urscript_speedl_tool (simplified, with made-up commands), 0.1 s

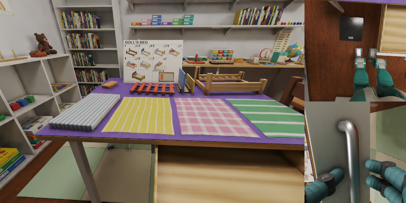R 244 358 8, 4 38 92, -1 93 -38, 28, tips 0 -23 146, 12 21 147, -12 22 147. L -140 -89 157, 0 100 0, 100 0 -5, 126, tips 0 75 145, 12 -74 147, -12 -74 147. Base. Head 3 26. Camera 1063, 0 43 90, 100 0 0

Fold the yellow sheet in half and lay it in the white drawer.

right: speedl(in_tool([0.000, 0.002, -0.005, 0.00, 0.00, 0.00]), a=5)
right: rq_move(199)
right: set_thumb([0.000, 0.000, 0.000])
right: set_index([0.000, 0.000, 0.000])
right: set_middle([0.000, 0.000, 0.000])
left: speedl(in_tool([0.000, 0.000, 0.000, 0.00, 0.00, 0.00]), a=5)
left: rq_move(0)
left: set_thumb([0.000, 0.000, 0.000])
left: set_index([0.000, 0.000, 0.000])
left: set_middle([0.000, 0.000, 0.000])
set_base([0.000, 0.000, 0.00])
set_head([0.00, 0.00])
